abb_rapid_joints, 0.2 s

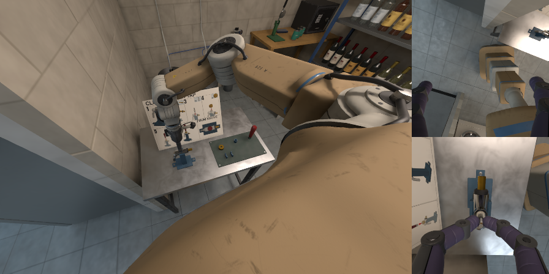R joints 87 14 -113 79 -66 2 -2, 414 -175 176, -2 1 -100, -92 39 2, 3, tips 0 -9 146, 0 10 146. L joints 160 3 -146 79 -73 76 -130, 372 223 614, 0 0 -100, 0 -100 0, 126, tips 0 75 146, 0 -74 147. Torso joints 726. Base. Head -40 54. Camera 72 -47 735, 44 -38 -81, -65 -76 0
T_ROB_R: MoveAbsJ [86.7,14.4,-112.7,78.6,-66.2,2.2,-2.0], vmax, fine, tool0;
T_ROB_R: g_MoveTo 2.8;
T_ROB_R: Set_thumb [0.0,-9.2,145.6];
T_ROB_R: Set_index [0.0,10.2,146.1];
T_ROB_L: MoveAbsJ [159.7,3.2,-145.8,78.9,-72.7,75.5,-130.5], vmax, fine, tool0;
T_ROB_L: g_MoveTo 126.1;
T_ROB_L: Set_thumb [0.0,74.5,146.0];
T_ROB_L: Set_index [0.0,-74.1,146.5];
Set_torso [726.0];
Set_base [0.0,0.0,0.0];
Set_head [-40.2,54.3];

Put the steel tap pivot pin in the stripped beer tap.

T_ROB_R: g_MoveTo 7.0;
T_ROB_R: Set_thumb [0.0,-12.3,145.6];
T_ROB_R: Set_index [0.0,13.2,146.2];
Set_base [0.1,0.1,0.0];
